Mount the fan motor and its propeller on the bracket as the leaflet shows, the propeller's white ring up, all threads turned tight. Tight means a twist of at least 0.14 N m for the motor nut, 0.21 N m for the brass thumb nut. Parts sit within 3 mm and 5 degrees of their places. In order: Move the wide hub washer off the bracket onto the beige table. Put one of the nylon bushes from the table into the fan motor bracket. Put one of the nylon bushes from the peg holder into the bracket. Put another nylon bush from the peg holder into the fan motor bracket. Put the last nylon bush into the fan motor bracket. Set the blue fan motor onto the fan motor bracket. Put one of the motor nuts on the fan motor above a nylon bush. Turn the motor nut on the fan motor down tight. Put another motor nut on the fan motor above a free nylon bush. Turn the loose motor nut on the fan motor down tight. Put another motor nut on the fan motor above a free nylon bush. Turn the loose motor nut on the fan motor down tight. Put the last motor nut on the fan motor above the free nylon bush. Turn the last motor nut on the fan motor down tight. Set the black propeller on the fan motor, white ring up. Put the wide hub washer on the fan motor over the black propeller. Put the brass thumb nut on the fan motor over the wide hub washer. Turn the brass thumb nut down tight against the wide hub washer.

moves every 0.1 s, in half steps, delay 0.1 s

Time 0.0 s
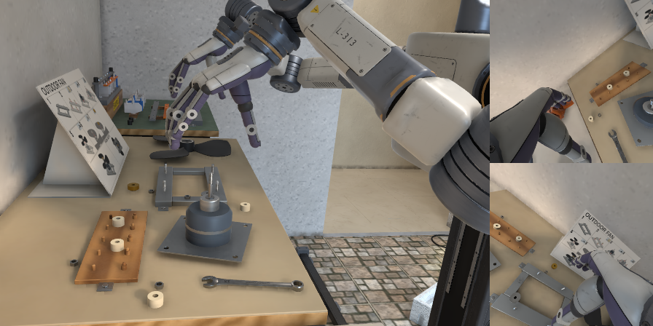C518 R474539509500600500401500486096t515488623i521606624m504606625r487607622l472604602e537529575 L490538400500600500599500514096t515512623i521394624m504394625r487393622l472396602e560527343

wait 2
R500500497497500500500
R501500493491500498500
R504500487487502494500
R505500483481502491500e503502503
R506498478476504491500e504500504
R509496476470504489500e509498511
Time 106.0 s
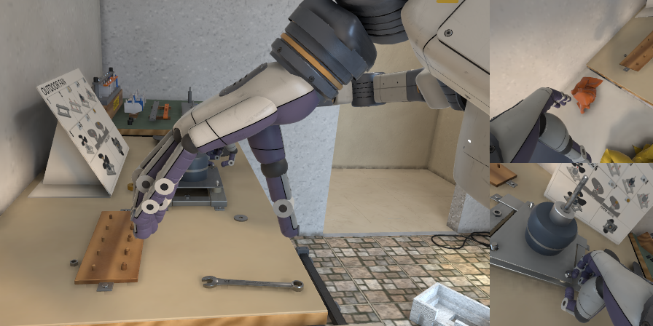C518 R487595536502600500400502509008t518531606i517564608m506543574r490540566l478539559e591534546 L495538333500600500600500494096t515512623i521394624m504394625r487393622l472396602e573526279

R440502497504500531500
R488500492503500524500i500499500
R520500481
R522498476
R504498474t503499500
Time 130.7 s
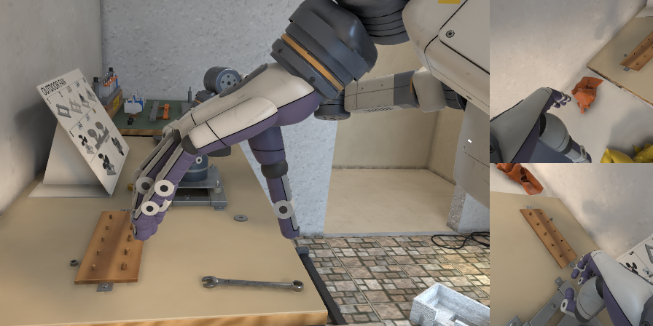C518 R468578480500600499414499449010t517529606i518564608m506543574r490541566l479539559e562541527 L495538333500600500600500494096t515512623i521394624m504394625r487393622l472396602e573526279

R500502500
hold
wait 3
B500496502
B501489506
B503482510
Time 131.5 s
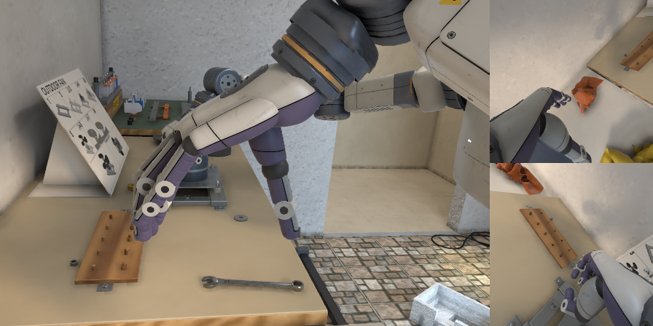C518 R468578480500600500414500448010t517529606i518564608m506543574r490541566l479539559e561541529 L496538333500600500600500495096t515512623i521394624m504394625r487393622l472396602e574526281

B504475514
B505468517
B505463520
B505457523
B505450527
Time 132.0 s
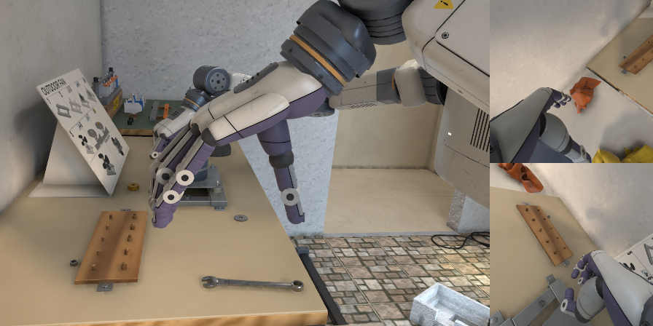C518 R461578486500600500418500443010t517529606i518564608m506543574r490541566l479539559e551541541 L498538342500600500600500501096t515512623i521394624m504394625r487393622l472396602e580526294

B504445529
B504440532
B503436534
B501433535
B499429537
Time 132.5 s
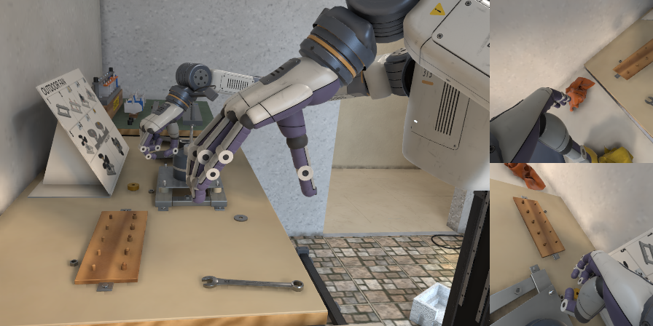C518 R452578497500600499424500435010t517529606i518564608m506543574r490541566l479539559e538541558 L504538357500600500599500512096t515512623i521394624m504394625r487393622l472396602e589526315

B497427538
B496426539
B494425539
B491425539
B489427538
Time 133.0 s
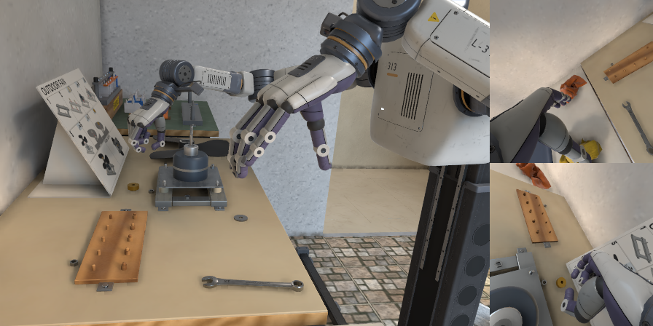C518 R442578512500600499435500424010t517529606i518564608m506543574r490541566l479539559e515541587 L515538382500600500596500527096t515512623i521394624m504394625r487393622l472396602e606526356

B487429538
B485431537
B485435535
B484438533
B483442532
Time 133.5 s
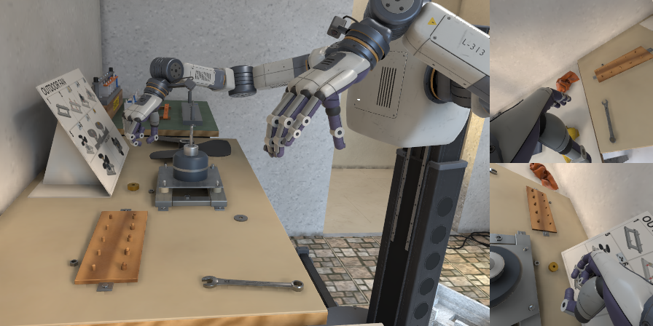C518 R437578524500600499446499416010t517529606i518564608m506543574r490541566l479539559e499541609 L526538405500600500592500539096t515512623i521394624m504394625r487393622l472396602e620526392

B483447530
B484453527
B485460523
B487466519
B488471517
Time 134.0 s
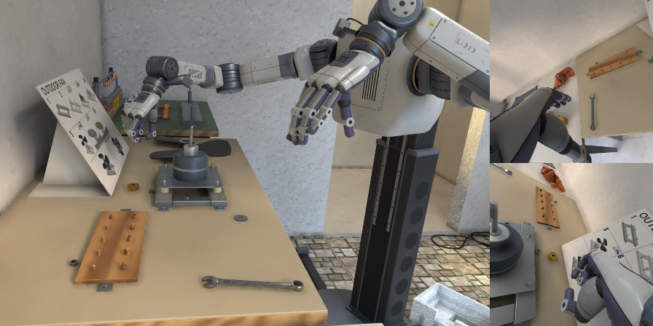C518 R435578533500600499454499411010t517529606i518564608m506543574r490541566l479539559e489541623 L535538422500600500588500548096t515512623i521394624m504394625r487393622l472396602e630526418

B490477513
B493483510
B496490506
hold
hold
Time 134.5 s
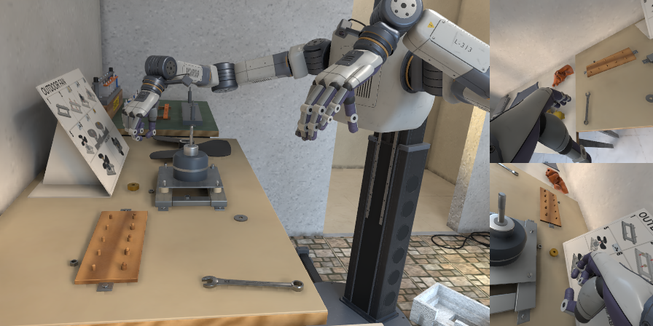C518 R435578535500600499457499410010t517529606i518564608m506543574r490541566l479539559e486541627 L538538428500600500586500551096t515512623i521394624m504394625r487393622l472396602e633526427

hold
hold
hold
R505508486500492500500t500499500i500501500
R513516465500482500500
